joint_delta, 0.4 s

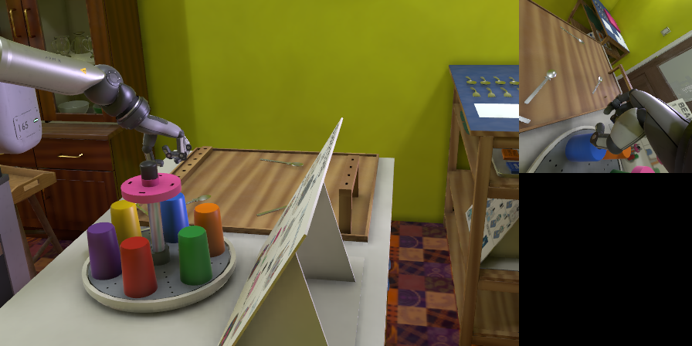R joints 137 48 42 123 -98 -35 44, 471 -73 950, 3 1 -100, 84 54 3, 10, tips 14 23 90, 15 55 92, 5 36 62, -8 34 55. Torso joints 723. Base. Camera 897 -1037 1336, -23 90 -37, 97 23 -4

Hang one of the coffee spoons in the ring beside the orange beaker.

R400492556447671562156501t500499500i500499500m500500500r500500499 T501 B500500500
